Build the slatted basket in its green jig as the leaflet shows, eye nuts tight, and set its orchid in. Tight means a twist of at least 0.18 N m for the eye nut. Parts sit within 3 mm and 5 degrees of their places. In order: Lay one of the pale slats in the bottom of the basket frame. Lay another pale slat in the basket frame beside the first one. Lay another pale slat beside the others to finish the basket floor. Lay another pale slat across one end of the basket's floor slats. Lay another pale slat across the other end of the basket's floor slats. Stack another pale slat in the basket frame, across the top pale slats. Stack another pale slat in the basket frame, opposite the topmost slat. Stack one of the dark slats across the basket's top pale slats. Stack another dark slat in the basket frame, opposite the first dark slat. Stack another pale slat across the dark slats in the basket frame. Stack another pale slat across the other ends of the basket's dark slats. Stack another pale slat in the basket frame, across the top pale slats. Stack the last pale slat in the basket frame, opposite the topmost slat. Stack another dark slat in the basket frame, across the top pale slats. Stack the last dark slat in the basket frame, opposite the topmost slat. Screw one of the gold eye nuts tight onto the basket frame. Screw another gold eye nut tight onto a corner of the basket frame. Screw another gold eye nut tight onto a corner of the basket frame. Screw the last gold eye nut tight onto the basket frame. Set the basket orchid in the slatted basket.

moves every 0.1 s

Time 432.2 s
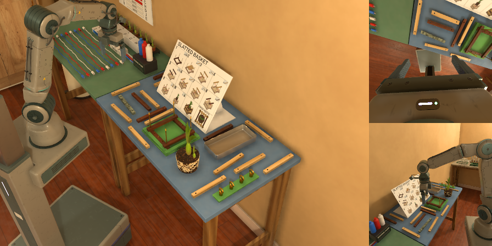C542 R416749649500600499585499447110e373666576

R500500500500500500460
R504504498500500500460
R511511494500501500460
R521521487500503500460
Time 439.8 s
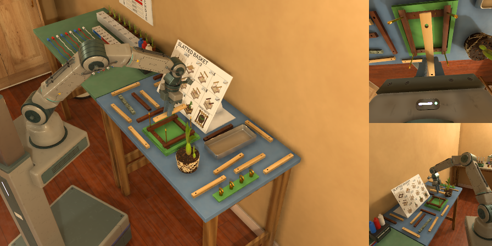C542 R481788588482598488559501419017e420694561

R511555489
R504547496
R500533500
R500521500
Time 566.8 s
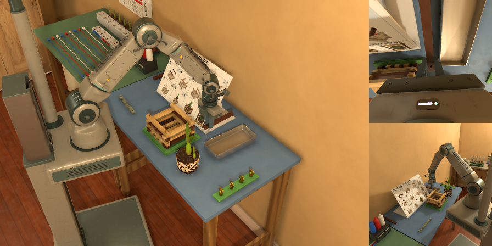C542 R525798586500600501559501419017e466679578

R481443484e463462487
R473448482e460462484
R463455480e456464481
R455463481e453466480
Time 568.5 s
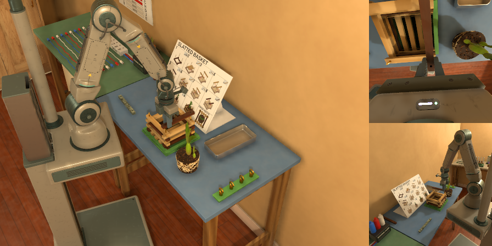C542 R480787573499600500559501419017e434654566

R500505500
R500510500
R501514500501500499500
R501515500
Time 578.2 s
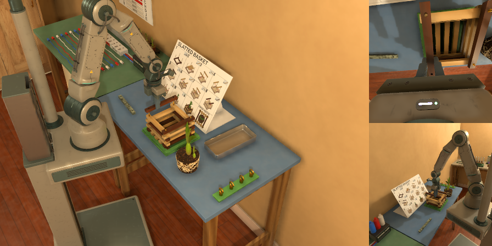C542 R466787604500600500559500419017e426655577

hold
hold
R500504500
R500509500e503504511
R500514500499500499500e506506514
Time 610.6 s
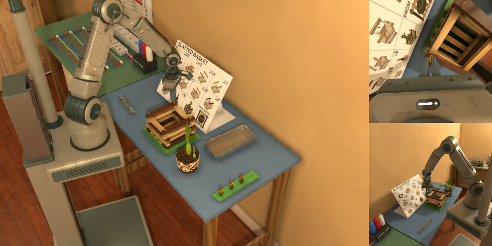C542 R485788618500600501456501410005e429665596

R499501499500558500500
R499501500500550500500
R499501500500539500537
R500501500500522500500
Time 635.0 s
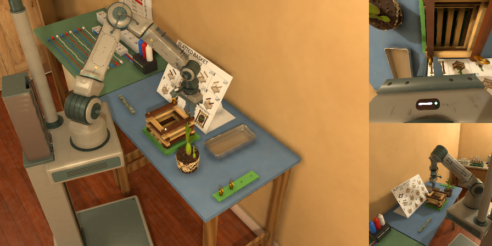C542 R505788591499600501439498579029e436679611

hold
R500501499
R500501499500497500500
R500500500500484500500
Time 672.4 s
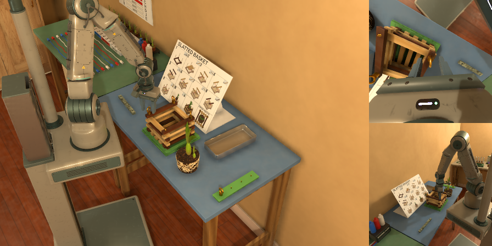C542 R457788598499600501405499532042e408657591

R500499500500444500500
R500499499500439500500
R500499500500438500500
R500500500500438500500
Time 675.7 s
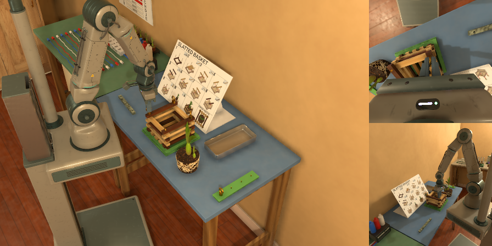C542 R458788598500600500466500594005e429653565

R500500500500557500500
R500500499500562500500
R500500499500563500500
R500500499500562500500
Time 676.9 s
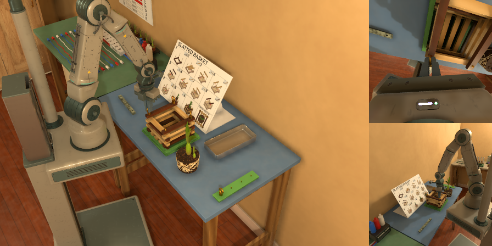C542 R457788598499600500573500432005e422653575

R500500500500563500500
R500500500500562500500
R500500500500562500500e490502512
R500500500500562500500
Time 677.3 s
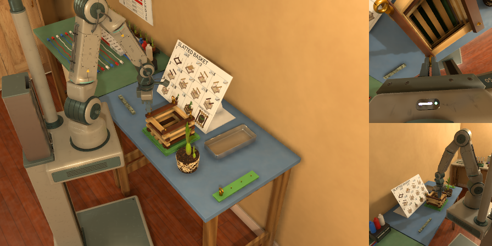C542 R457788598499600500494500400005e418654578

R500500500500562500500
R500500500500563500500
R500500500500563500500
R500500500500562500500
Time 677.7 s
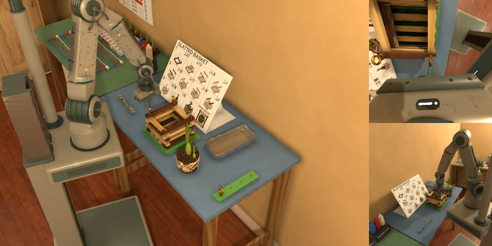C542 R457788598499600501419499441005e414655583

R500500500500562500500
R500501500500562500500
R500501500500561500500
R500501500500552500500
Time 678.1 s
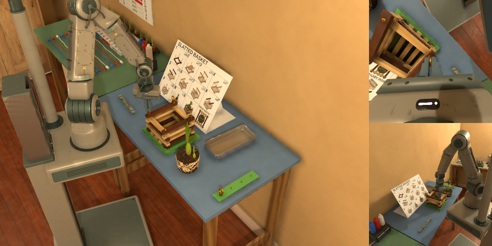C542 R457788598499600501403499523005e410657589

R500500500500540500537e488507516
R500500500500523500500
hold
hold
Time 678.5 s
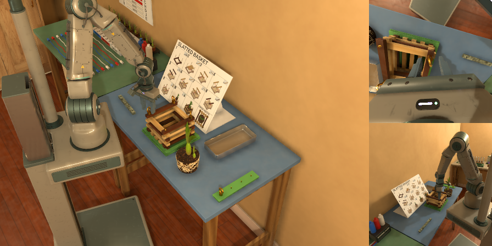C542 R457788598499600501418499558042e406659594

R500500499500497500500
R500500500500484500500
R500500500500468500500
R500500499500453500500
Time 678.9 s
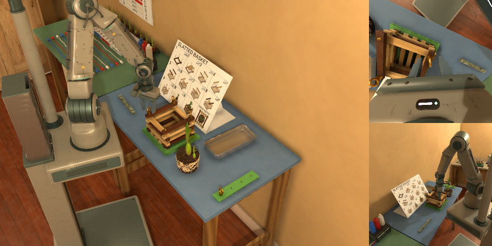C542 R457788598499600501408499539042e408658592

R500500499500444500500
R500500500500439500500
R500500500500438500500
R500500500500438500500
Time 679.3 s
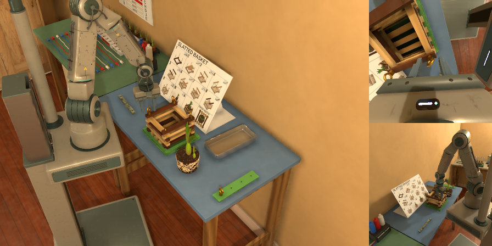C542 R457788598499600501409499459042e414655584

R500499500500438500500
R500499500500438500500
R500500500500438500500
R500500500500438500500e507499492
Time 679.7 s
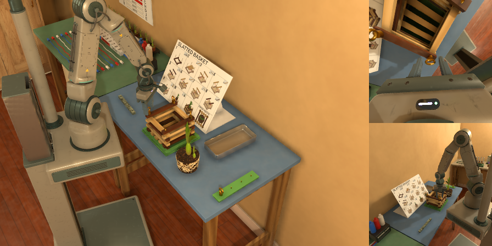C542 R457788598499600500463500407042e418654579

R501500500500438500500
R500500500500438500500
R500500500500438500500
R500500500500438500500
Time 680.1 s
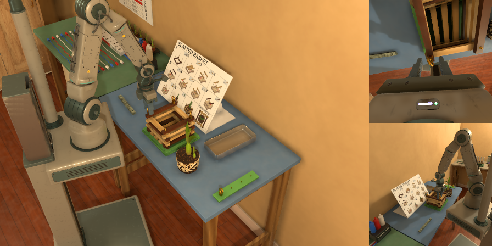C542 R457788598499600500557501418042e421653575

R500499500500438500500
R500499500500438500500
R500500500500438500500
R500500500500438500500
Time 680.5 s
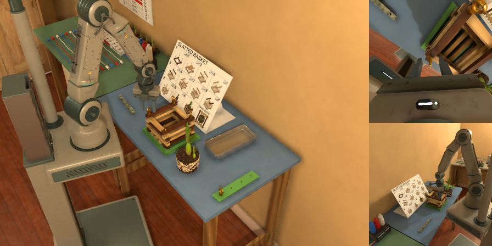C542 R457788598499600500598501480042e424653572

R500500500500438500500e505500495
R500500500500438500500
R500500500500438500500
R501500500500438500500
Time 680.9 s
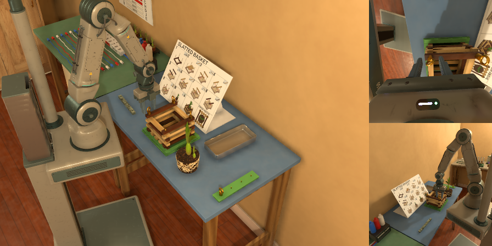C542 R458788598500600500571500571042e426653569

R500500499500438500500
R500500500500438500500
R500500500500440500500
R500500500500447500500
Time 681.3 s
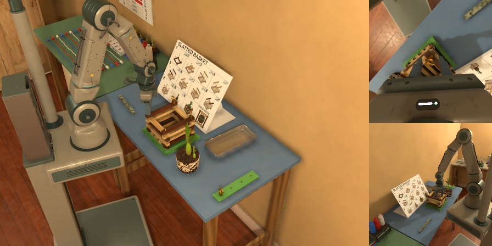C542 R458788598500600499492501600042e429653566

R500500500501457500460e502500496
R500500500501475500460
R500500500500490500460
hold
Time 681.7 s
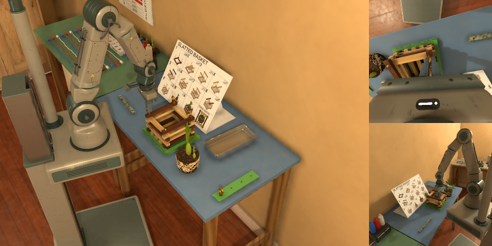C542 R458788598500600500453500589005e430653565

hold
hold
hold
R500500499500516500500
R500500499500533500500
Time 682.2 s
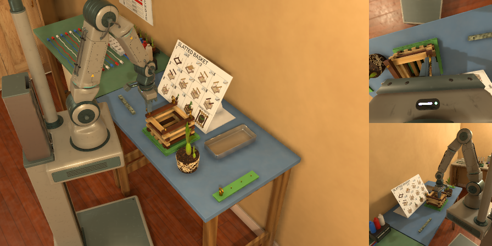C542 R458788598500600500459500591005e430653565

R500500500500547500500
R500500500500555500500
R500500500500559500500
R500500500500560500500
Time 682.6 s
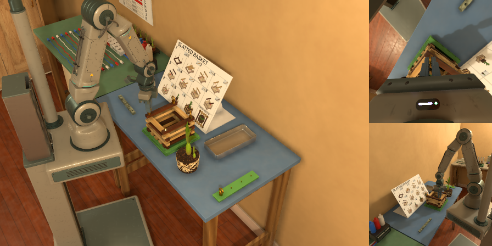C542 R458788598500600500531500595005e428653567

R500500500500560500500
R500500500500560500500
R500500501500559500500
R500500501500559500500
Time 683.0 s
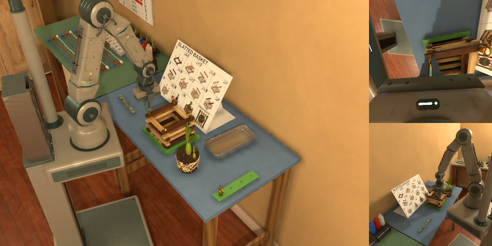C542 R458788598500600500587500550005e425653570

R500500500500560500500
R500500500500560500500
R500500500500560500500
R501500500500560500500
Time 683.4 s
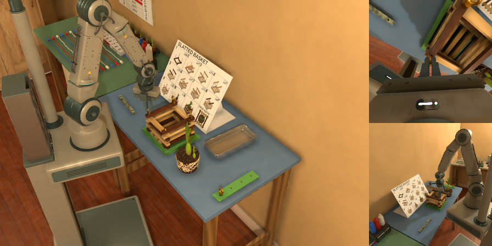C542 R457788598500600500591500459005e423653573

R501500500500560500500
R501500500500559500500
R500500500500559500500e492501511
R500500500500560500500
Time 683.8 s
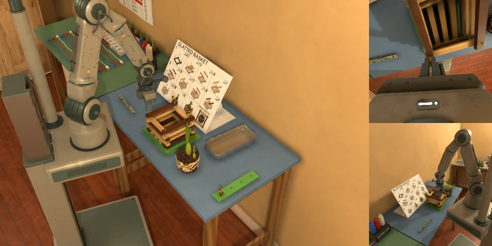C542 R457788598499600500531500405005e420653577

R500501499500560500500
R500501499500560500500
R500501499500560500500
R500501499500558500500
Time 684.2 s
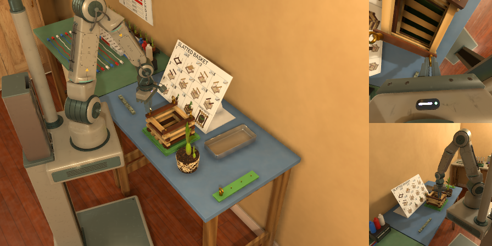C542 R457788598499600500449500414005e417654581

R500501499500550500500
R500501499500539500537
R500501499500523500500
hold
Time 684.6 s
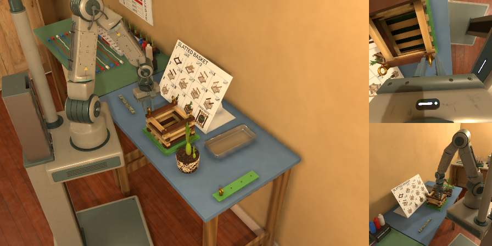C542 R457788598499600501411500455038e414655584

hold
R499500500500497500500
R500500500500484500500
R500499500500469500500
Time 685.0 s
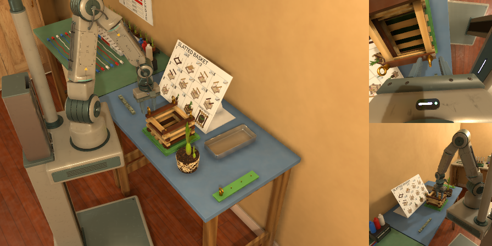C542 R457789598499600500414500449042e415655584

R501499500500453500500e506498491
R500499500500444500500
R500500500500440500500
R500500499500439500500
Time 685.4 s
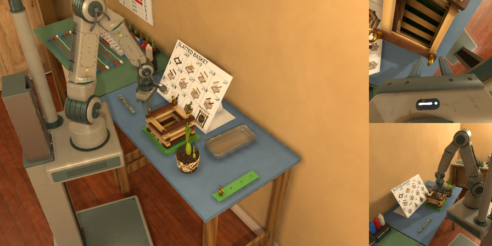C542 R457788598499600500470500405042e418654580

R500500499500438500500
R500500500500439500500
R500500500500439500500
R501500500500439500500e505500494
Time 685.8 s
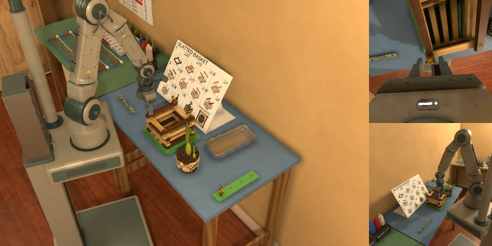C542 R457788598499600500544501410042e421653575

R500500500500439500500
R500500501500440500500
R500500500500447500500
R501499500500457500460
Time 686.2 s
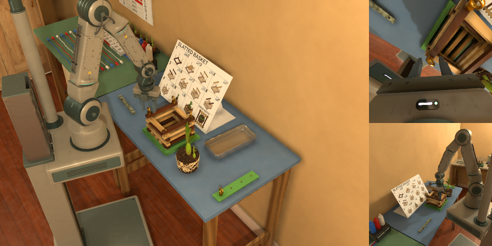C542 R458788598499600500598501482042e423653573

R500499500500475500460
R500500500500490500465
hold
hold
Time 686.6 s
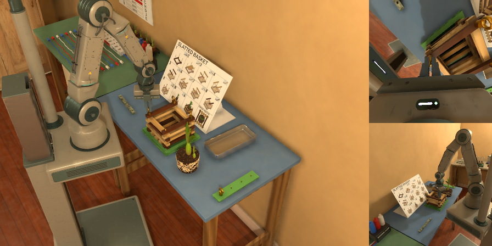C542 R458788598499600500600501505005e424653572

hold
R500501499500516500500
R500501499500532500500
R500501499500544500500
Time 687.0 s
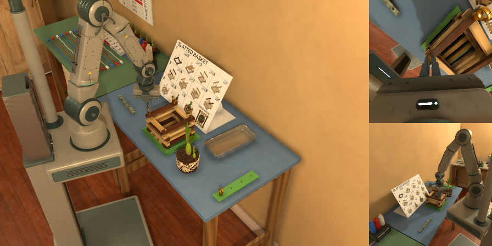C542 R458788598499600500600501491005e423653572

R500501499500548500500
R500501499500550500500
R500501499500550500500
R499501499500551501500
